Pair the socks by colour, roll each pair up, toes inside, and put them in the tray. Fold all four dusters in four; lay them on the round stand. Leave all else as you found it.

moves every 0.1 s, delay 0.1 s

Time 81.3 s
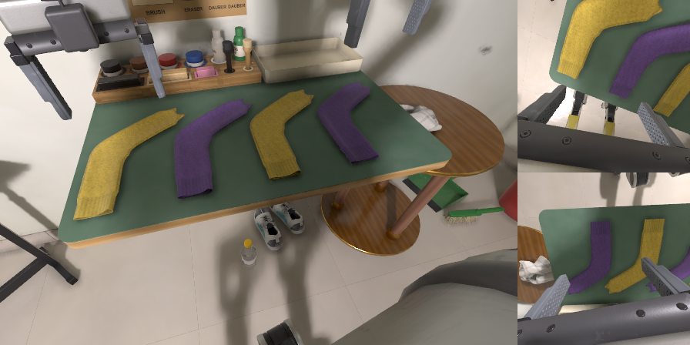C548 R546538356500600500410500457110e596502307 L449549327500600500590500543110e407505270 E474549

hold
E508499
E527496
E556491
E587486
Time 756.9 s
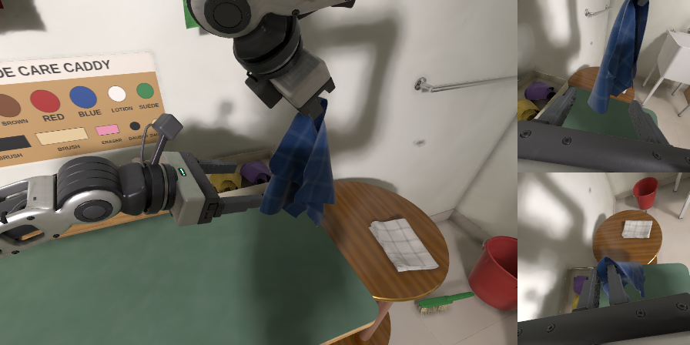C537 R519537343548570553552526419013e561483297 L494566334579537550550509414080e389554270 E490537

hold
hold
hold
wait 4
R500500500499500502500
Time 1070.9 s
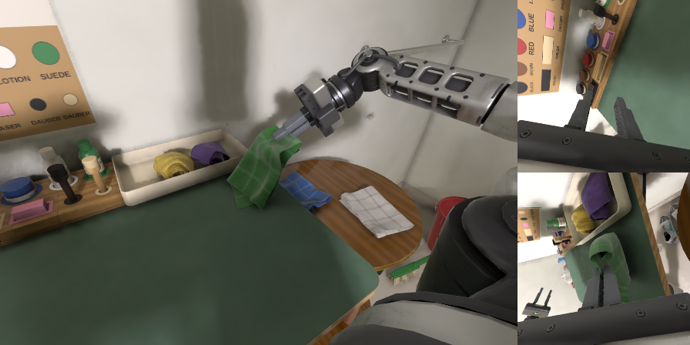C535 R508560368421560487556579524003e594532317 L406541285452564559541577450034e388504196 E455535

hold
hold
R501494500501502499500
R503488500501504497500
R505482501502505495500
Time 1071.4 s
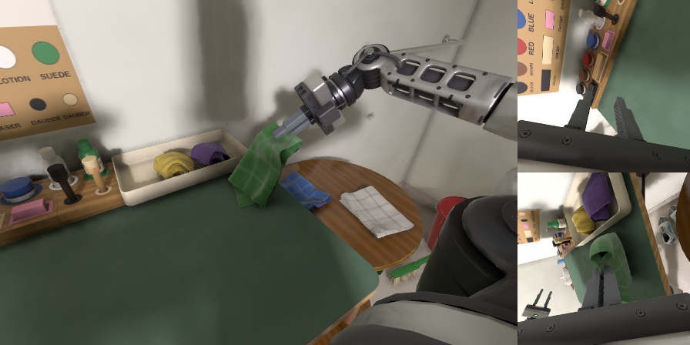C535 R508558368421561489557578524003e594532316 L406541285452564559541577450034e388504196 E455535

R505478502502506494500
R506477504503508493500
R508478506503509492500
R508483506503509492500
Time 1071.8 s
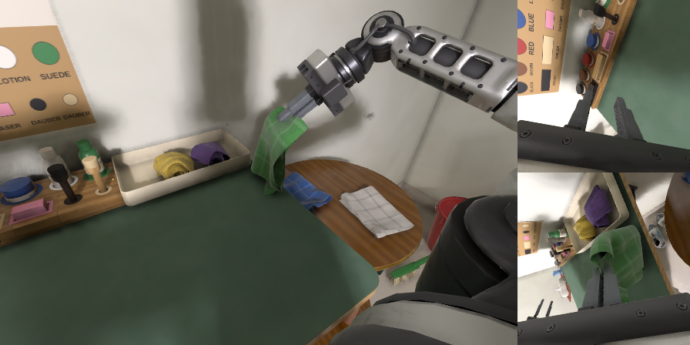C535 R511549369427569500567571520003e595531316 L406541285452564559541577450034e388504196 E455535

R508489507502509493500
R508495509501509495500
R509499511501510497500
R510501513501512499500
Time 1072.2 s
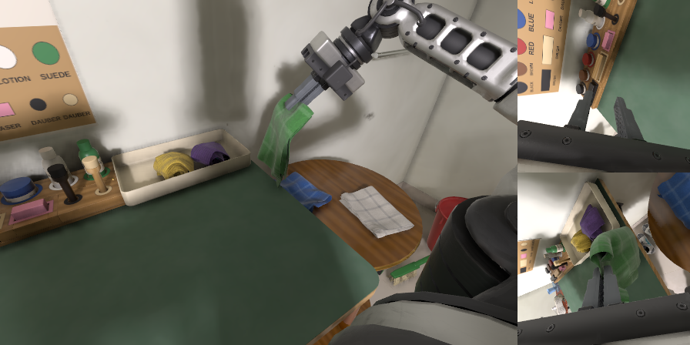C535 R514545373434575511575565512003e594531316 L406541285452564559541577450034e388504196 E455535

R511501516500512500500
R512502519500512499500
R513502521500512499500
R513502522500512499500
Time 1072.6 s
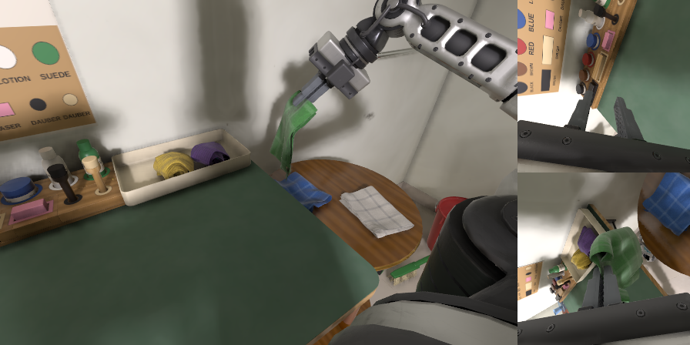C535 R520545381439575524577564496003e595530315 L406541285452564559541577450034e388504196 E455535

R514503523500512499500
R514504524500512499500
R514503525500512500500
R514503526500512500500
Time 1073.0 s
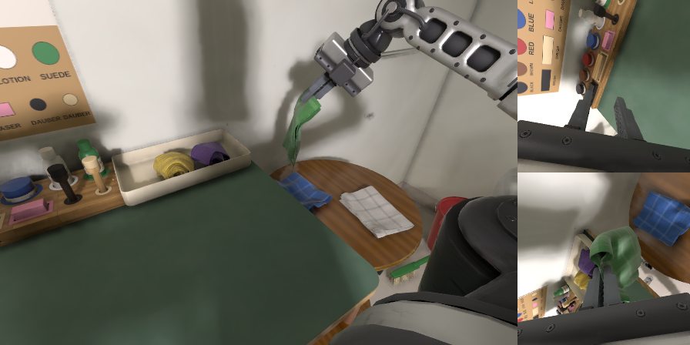C535 R526547391445576534576563482003e594530316 L406541285452564559541577450034e388504196 E455535

R514504526500512499500
R514505526500512499500
R514505525500512499500
R514504525500512499500
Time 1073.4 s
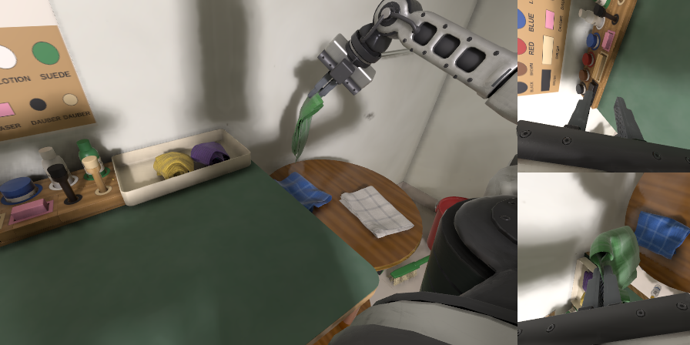C535 R533549403453577543572562469003e592530319 L406541285452564559541577450034e388504196 E455535

R513505524501512499500
R512507525501512500500
R512509526501512500500
R511511526500512500500
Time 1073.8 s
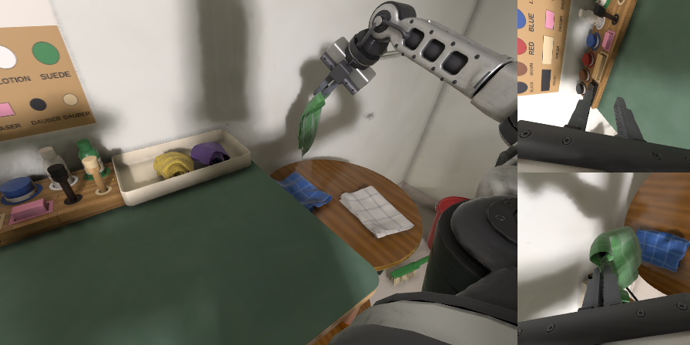C535 R538551412460576551566562458003e590531322 L406541285452564559541577450034e388504196 E455535

R511513525500512501500
R510515525501511501500
R509516524501510500500
R509517523501510500500
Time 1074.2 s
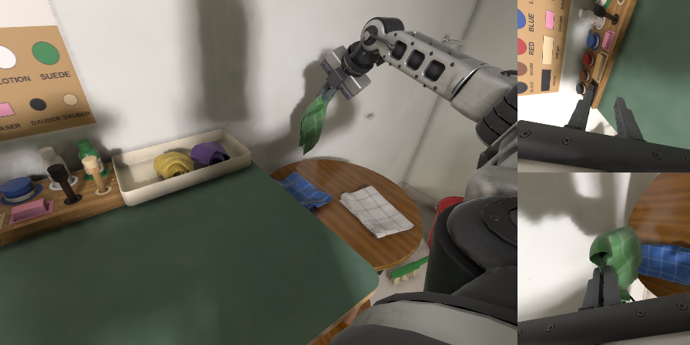C535 R543558425470576558557563447003e584533327 L406541285452564559541577450034e388504196 E455535

R508518523501510500500
R507519523500510500500
R507519522500509501500
R507519522501509501500
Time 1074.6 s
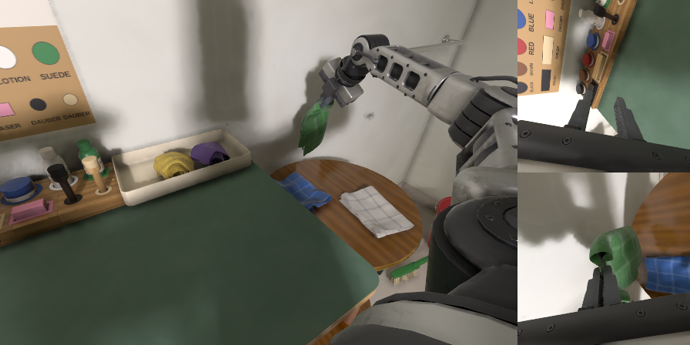C535 R546565433477576561550563440003e580534331 L406541285452564559541577450034e388504196 E455535

R506519521501509500500e483503512
R505519520501509500500
R505517519501508500500
R505515515500506500500
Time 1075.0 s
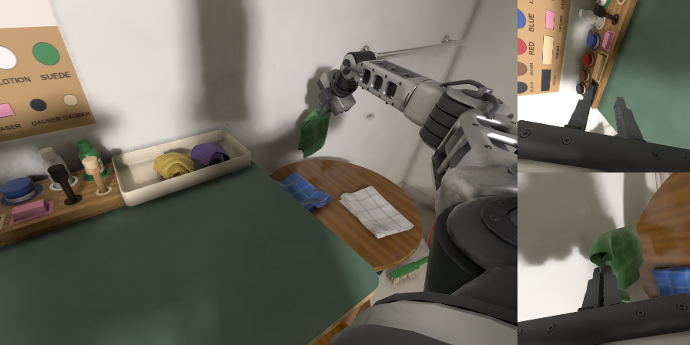C535 R548574442484575565541564435003e572537336 L406541285452564559541577450034e388505196 E455535

R503510511500504500500
R501504506 L500500500
R500501502500501500500
hold
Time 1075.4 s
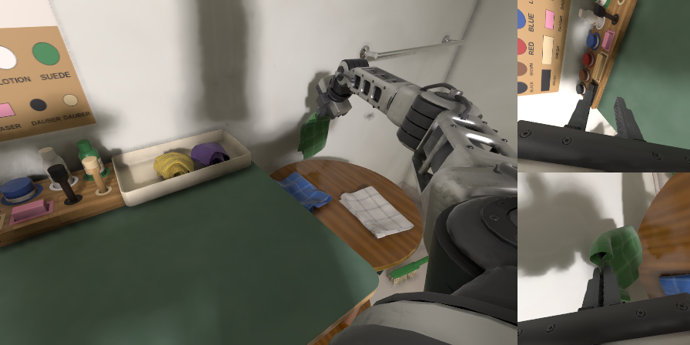C535 R549578446488575565538564433003e565538339 L406541285452564559541577450034e388505196 E455535

hold
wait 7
R501503499
R501507499
R501512499499501500500
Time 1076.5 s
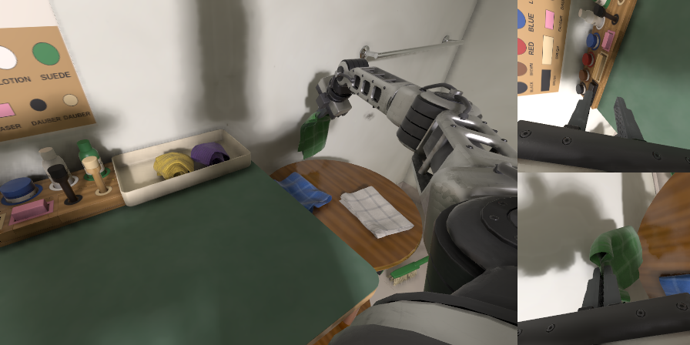C535 R550578446488575565538564433003e566539339 L406541286452564559541577450034e388505196 E455535

R501515498
R503516496499500499500
R505516494498500499500
R505516492498500499500
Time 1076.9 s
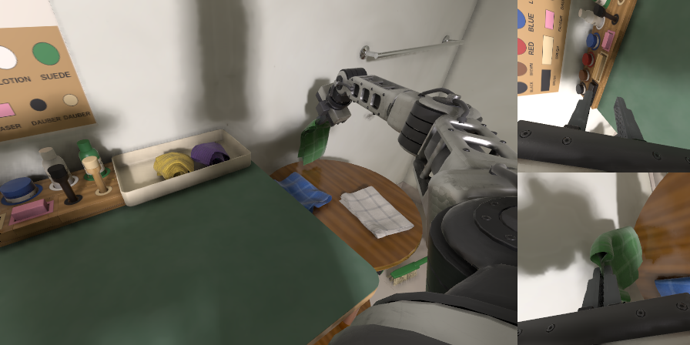C535 R551584445489576565537563432003e566540338 L406541286452564559541577450034e388505196 E455535

R506514490498500499500
R507513489498500499500
R507512488498500499500
R507511487498500499500
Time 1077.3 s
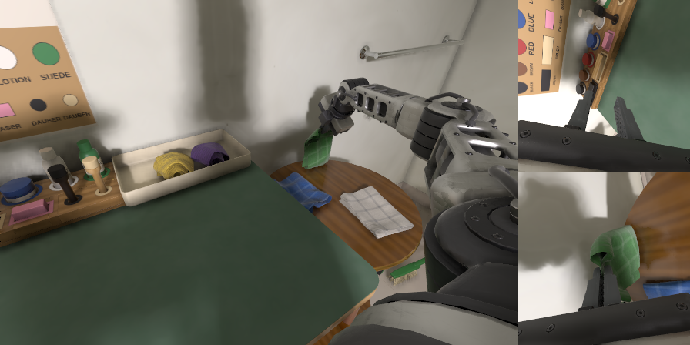C535 R553591441490578562539560430003e572541335 L406541286452564559541577450034e388505196 E455535

R508509487
R508509486498500499500
R509509486
R508509487498500499500
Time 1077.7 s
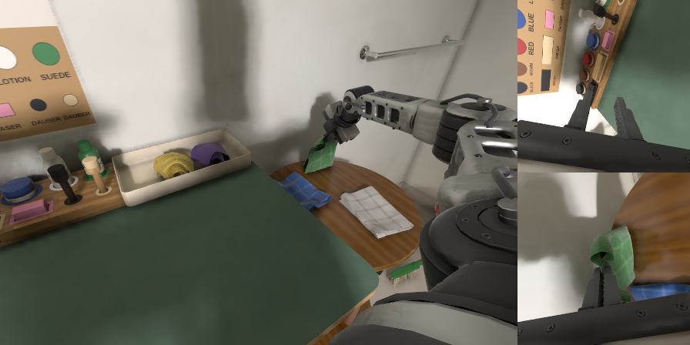C535 R556595435491579560539559429003e577540333 L406541286452564559541577450034e388505196 E455535

R508510487
R508511487498500499500
R509511487498500499500
R507511488498500499500
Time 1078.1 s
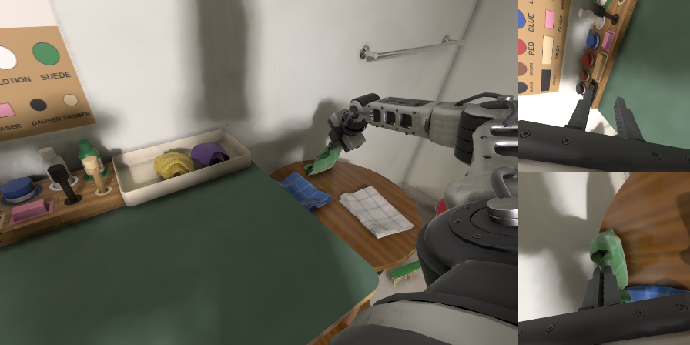C535 R560599430492581559540556428003e581538329 L406541286452564559541577450034e388505196 E455535

R507511488498500499500
R507512488498500499500
R507513489498500499500
R507513490498500499500
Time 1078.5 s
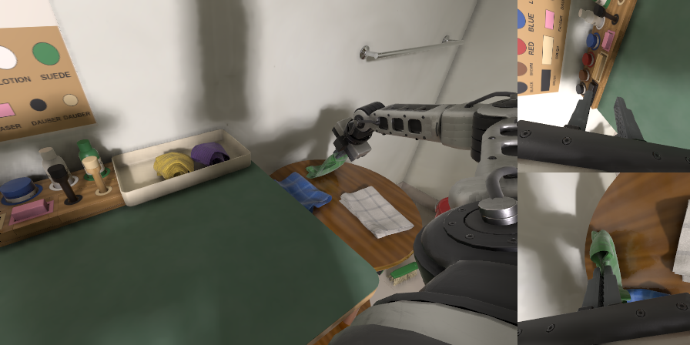C535 R563604424493582556541554426003e584536327 L406541286452564559541577450034e388505196 E455535

R507513490
R506513490499500499500
R506515490498500499500
R506515491
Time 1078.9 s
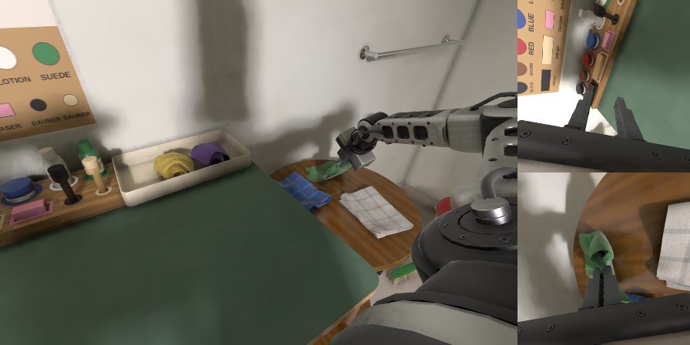C535 R566610420495583555542552425003e586535326 L406541286452564559541577450034e388505196 E455535

R505515491
R504515492499500499500
R505516493
R504516494
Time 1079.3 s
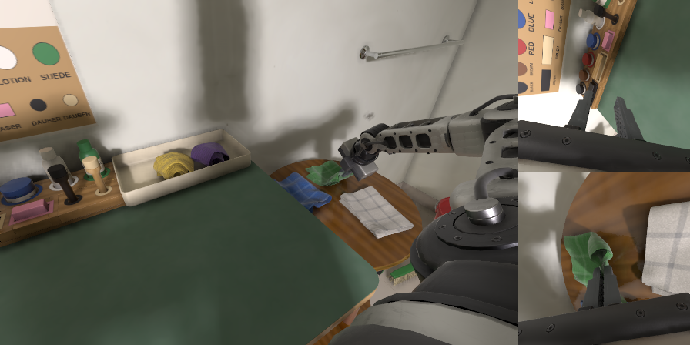C535 R568616416495584553542550424003e586536325 L406541286452564559541577450034e388505196 E455535

R503515495499500500500
R502512496
R501508497
R501504499
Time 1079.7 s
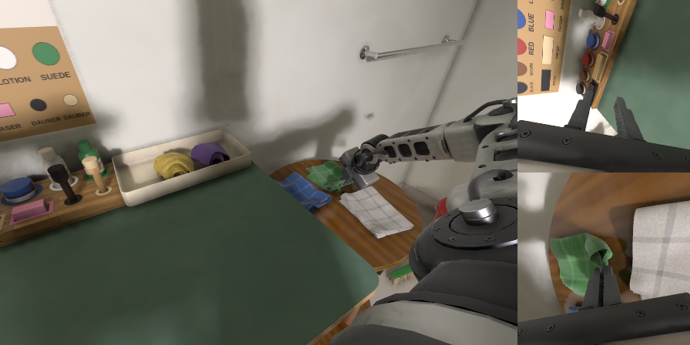C535 R570623414496585552542549424003e586537326 L406541286452564559541577450034e388505196 E455535

hold
R500501500
hold
hold
R500499500500500500517
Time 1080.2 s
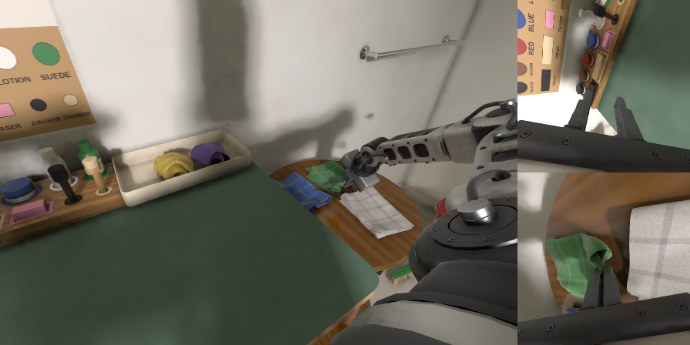C535 R570624414496585553542549424003e586537326 L406541286452564559541577450034e388505196 E455535

R500498500
R500497500
R500497500
R500498500
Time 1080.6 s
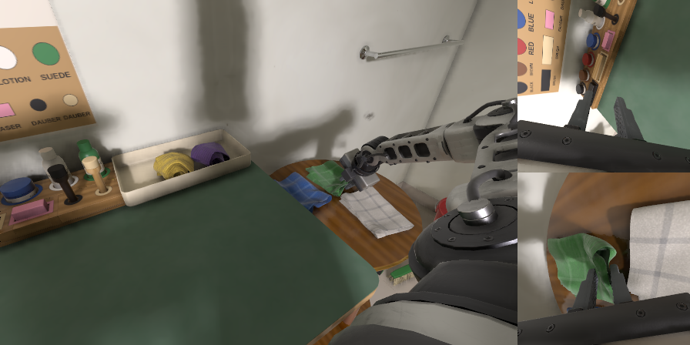C535 R570623413496585553542549424020e586537326 L406541286452564559541577450034e388505196 E455535

hold
hold
R501497497
R503493493
R504489490
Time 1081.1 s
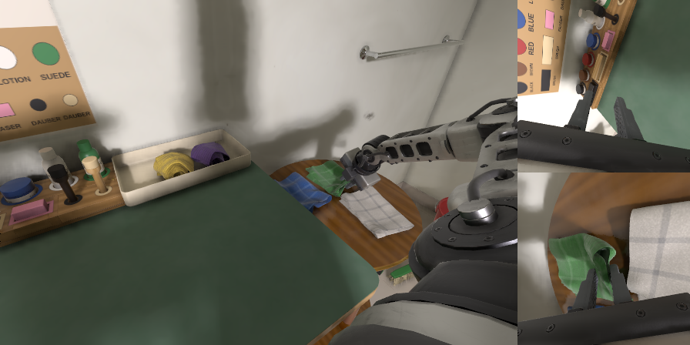C535 R570621412496585553542549424020e587535324 L406541286452564559541577450034e388505196 E455535

R505485488
R506482488e513487487
R506480490
R503478493500498500500
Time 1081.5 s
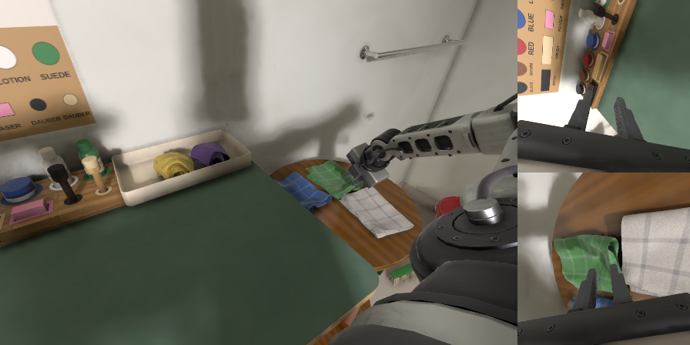C535 R573613407496585553542549424020e592529319 L406541286452564559541577450034e388504196 E455535

R502477494500497500500
R501477495500496500500
R500476496500496500500
R500476496500496500500
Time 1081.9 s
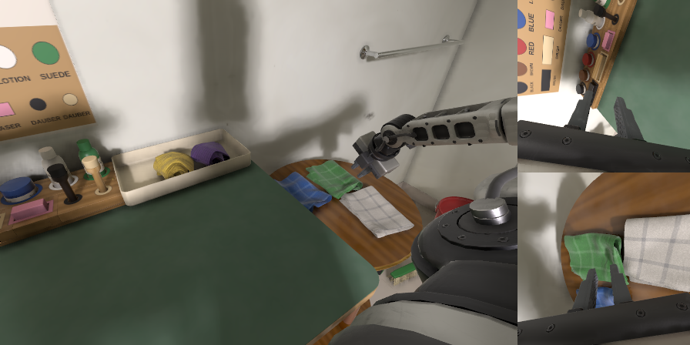C535 R573603405493585552547549426020e595524314 L406541286452564559541577450034e388504196 E455535

R499476497501496500500
R498477498501496500500
R498477498500495500500
R497476498500495500500
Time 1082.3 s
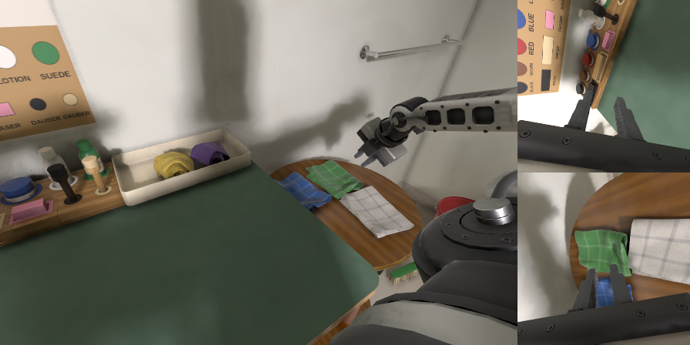C535 R573594404490584553550550430020e597521311 L406541286452564559541577450034e388504196 E455535

R497476498500495500500
R496477499500495500500e504501494
R496477499500496500500
R495477500500496501500
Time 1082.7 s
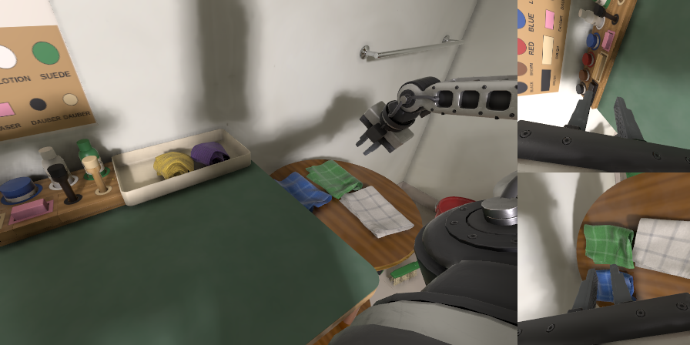C535 R571584403486584552556550434020e599520308 L406541286452564559541577450034e388505196 E455535

R495479500499496500500
R496484500500496500500
R496489500
R498494500500499500500
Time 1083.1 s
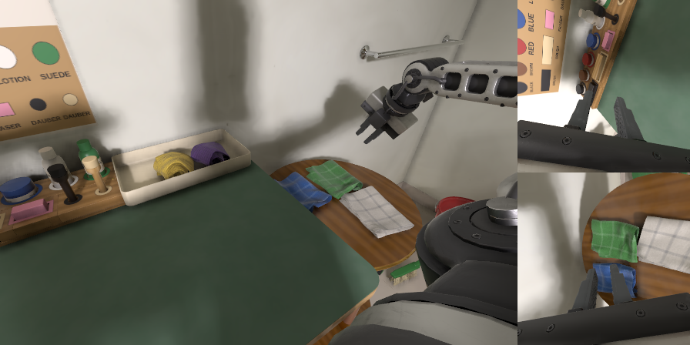C535 R569576403483584551559550437020e599520307 L406541286452564559541577450034e388505196 E455535

hold
hold
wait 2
R500498500 L500498500
R500493500e500494500 L500493500e500494500
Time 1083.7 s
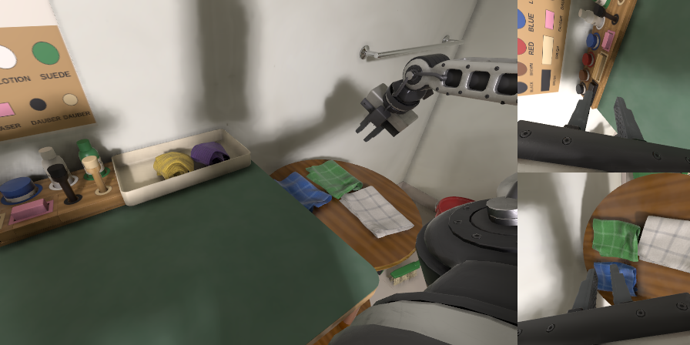C535 R569575403483585551560550437020e599520307 L406541286452564559541577450034e388505196 E455535

R500486500e500487500 L500486500e500486500
R500480500e500481500 L500480500e500480500
R500476500e500479500 L500476500e500478500
R500474500e500478500 L500474500e501477500
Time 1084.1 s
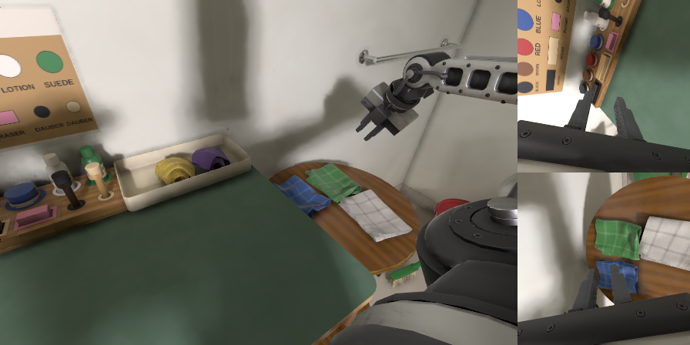C535 R569574403483585551560550437020e600520306 L406540286452564559541577450034e388504196 E455535

R500476500e500479500 L500477500e500478500
R500480500e500479500 L500480500e500479500
R500481500e500479500 L500481500e500480500
R500481500e500480500 L500481500e500480500
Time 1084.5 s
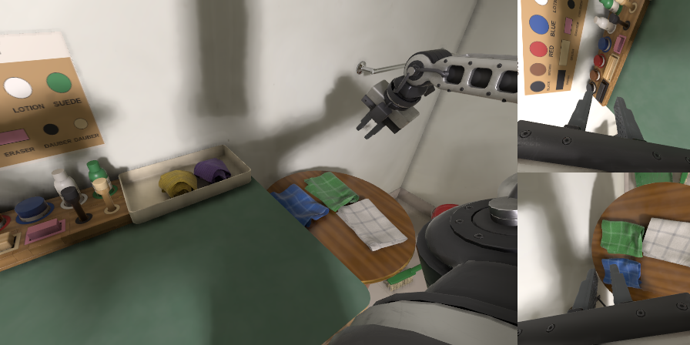C535 R569573403483584551560550437020e600520306 L406540286452564559541577450034e388504196 E455535

R500479500e500480500 L500480500e500480500
R500480500e500480500 L500479500e500480500
R500481500e500480500 L500480500e500480500
R500480500e500480500 L500481500e500480500
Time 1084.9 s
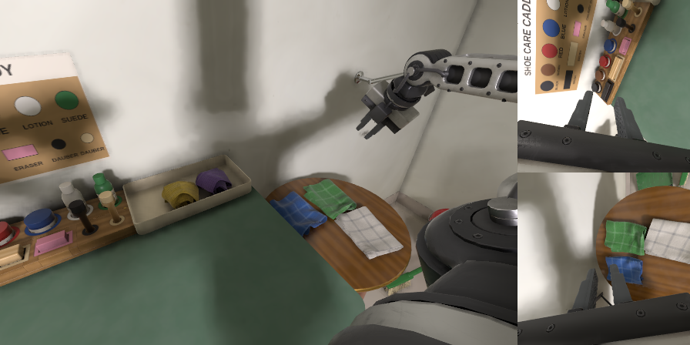C535 R569573403483585551560550437020e600520306 L406539286452564559541577450034e388504196 E455535

R500482500e500480500 L500483500e499481501
R500488500e500482501 L500488500e499484501
Re500490500 L500495500
hold
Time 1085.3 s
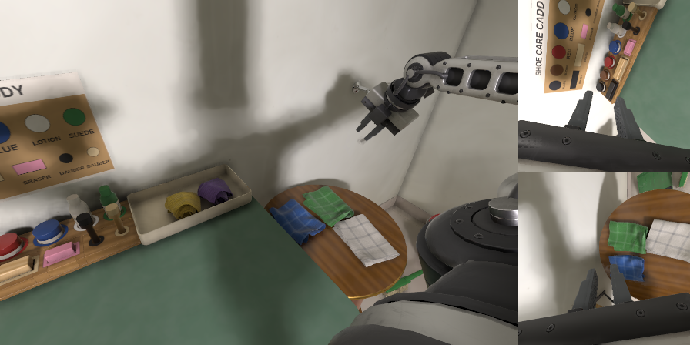C535 R569575403483584551560550437020e600520307 L406541286452564559541577450034e387505196 E455535

hold
hold
hold
R500499500 E501500
E516494
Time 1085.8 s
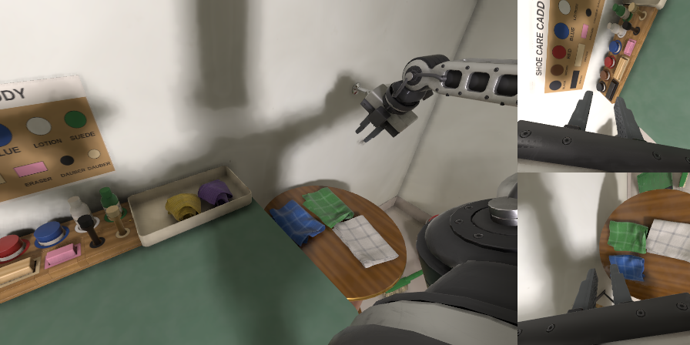C535 R569575403483585551560550437020e600520307 L406541286452564559541577450034e388505196 E455535

E543483
E578470
E609458
E630449
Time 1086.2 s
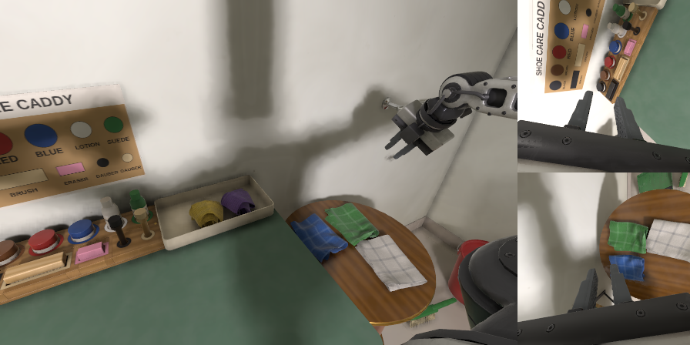C530 R603576384494585553545550426020e613522283 L419543303465564568530577443034e383506219 E467530

E639445
E634447
E616455
E587466
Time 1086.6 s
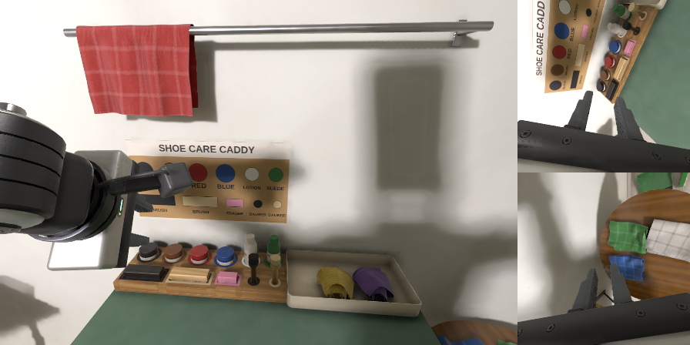C518 R665581311521585549503550413020e625526218 L466547331503564577497577436034e393511276 E496519

hold
hold
hold
hold
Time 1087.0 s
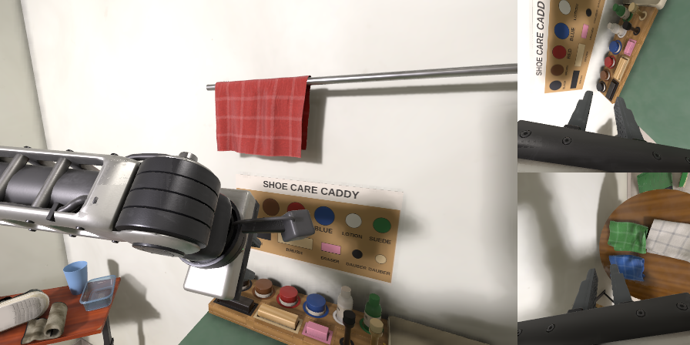C512 R682583258534585541477550416020e616528181 L497550336525564572479577439034e411513304 E513512

hold
hold
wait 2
R498500505502498500500
R492499516505495500500
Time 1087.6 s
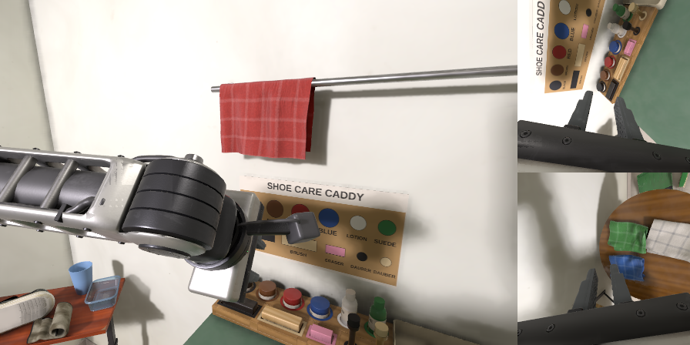C512 R682583257535584541477550417020e616529180 L498550336526564572478577439034e412513305 E514512

R483498531509491499500
R473496544513488498500
R463493554517485498500
R454487560521483498500
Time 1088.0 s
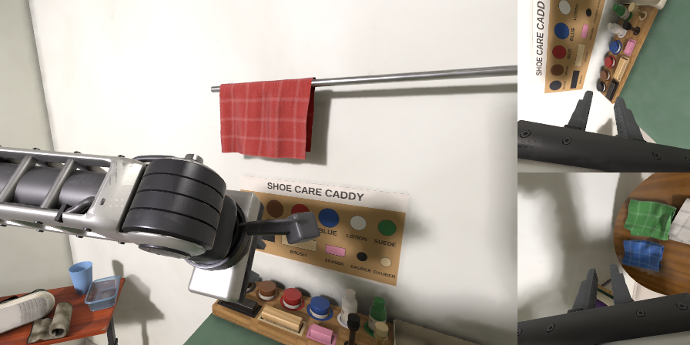C512 R674582272529576558490563423020e616530181 L498550336526564572478577439034e412513305 E514512

R446480562525483499500e503506504
R440474559527485499500e504505507
R437468553528487500500e504507506
R437464545528490501500e504508506
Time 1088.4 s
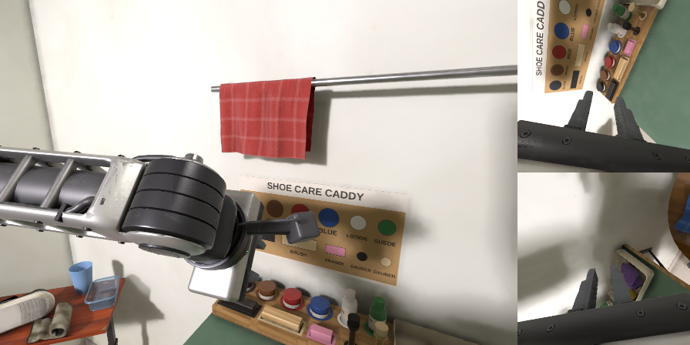C512 R650573298513548587508587451020e618533183 L498550336526564572478577439034e412513305 E514512

R441463534527493502500e503509507
R446464525524496503500e504509507
R455466516521500504500
R462471510518501504500
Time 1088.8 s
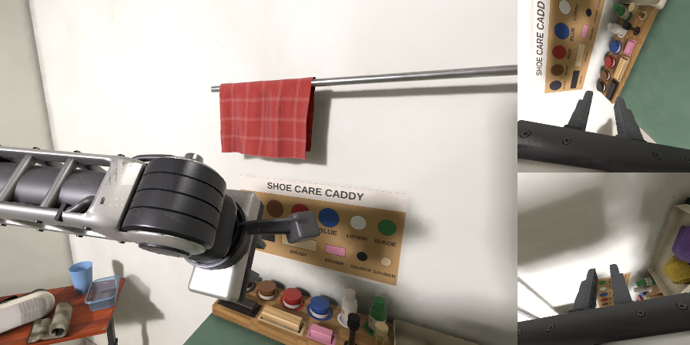C512 R623555313504509600507599491020e620537187 L498550336526564572478577439034e412513305 E514512

R470477505514502504500
R478483502510503504500e503506505
R484489500506503503500
R490493499504502502500
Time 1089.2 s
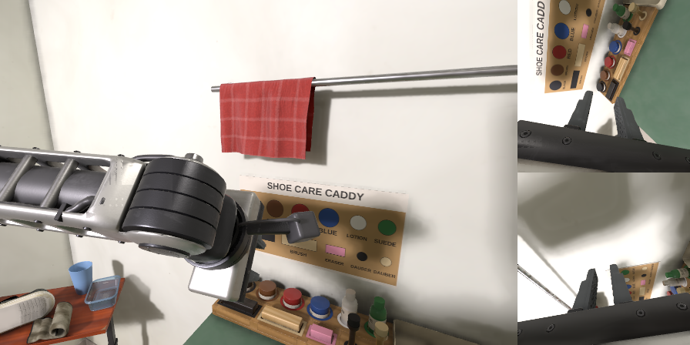C512 R614548314508494599502600506020e621538189 L498550336526564572478577439034e412513305 E514512

R496497499
R499499500
hold
hold
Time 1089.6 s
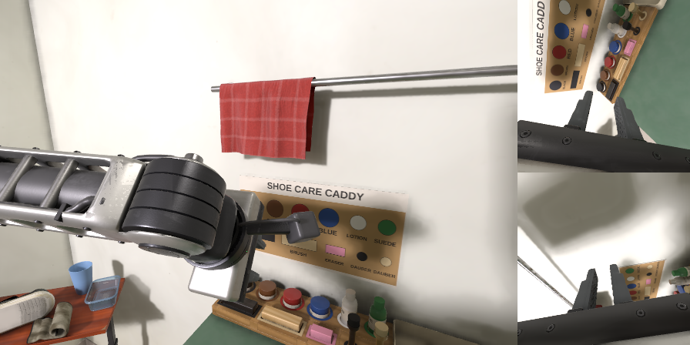C512 R612547314509491599501600509020e621539190 L498550336526564572478577439034e412513305 E514512

hold
R494500503501500500514 L497499505503500499500
R487499507503500500500 L494498511506500498500
R479497512505500499500 L490498517509500496500
R474497516506499499500 L487497522512500495500
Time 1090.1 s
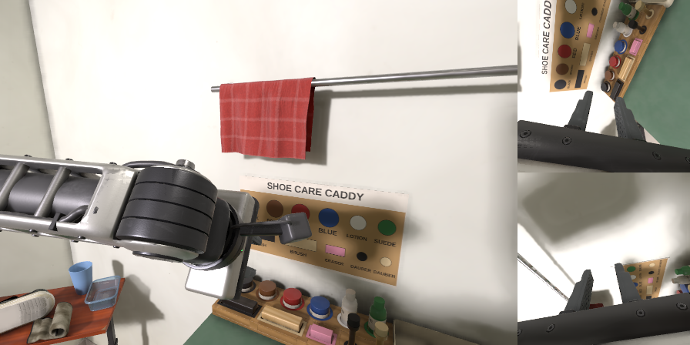C512 R607546317509487599501599513034e623540195 L495549340528557577481582446034e408516304 E514512

R470496518507499500500 L486497524514501495500
R469496519507500500500 L486496525515501495500
R468496519507500500500 L486496525515500494500
R468496519507499500500 L487496525516500494500
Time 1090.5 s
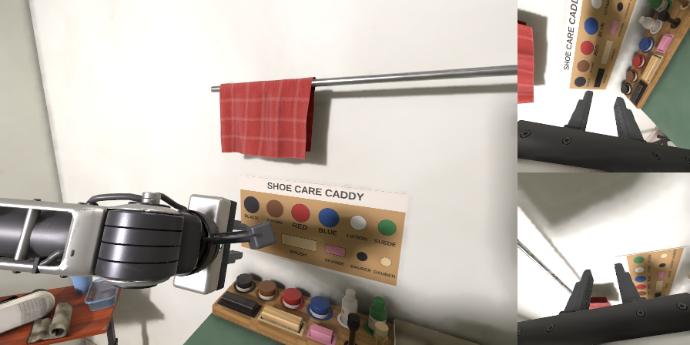C512 R593545325508477597501597523034e626546211 L489547351533537587488593465034e399524301 E514512

R469496520507499499500 L487496525516500494500
R469496520507500499500e496512544 L488495525515500494500
R468496520507500500500 L488495525515501495500
R468495521507499500500 L489495524515501495500
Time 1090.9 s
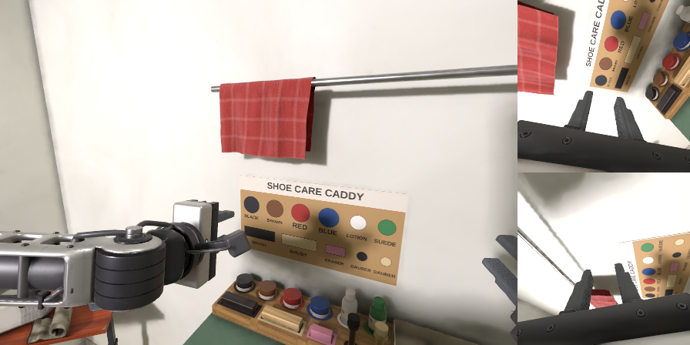C512 R580543334507467594502594533034e625552230 L484546362535513593496599487034e394532299 E514512

R469497521507499499500 L490495523515500494500
R469496521507500499500 L491494523516500494500e498511500
R469496521507500500500 L491494523516500495500
R468496522507499500500 L491495523515500495500
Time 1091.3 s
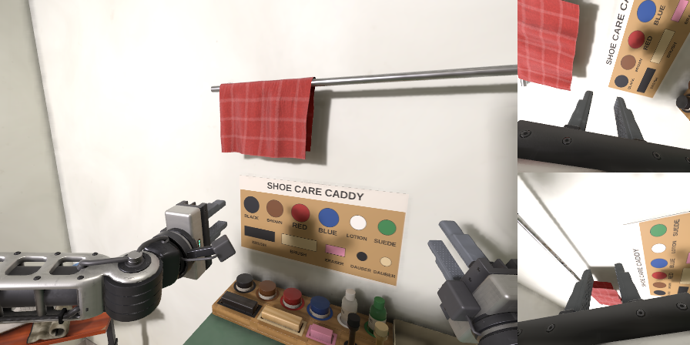C512 R566541343507457590503590543034e618559248 L480543372535489593505599510034e393538298 E514512

R468496522508499499500e476509536 L492495523514501495500
R468496522508499499500 L493494522513501495500
R468495523507499500500 L493494522513500495500
R469496523507500500500 L493494522513500495500
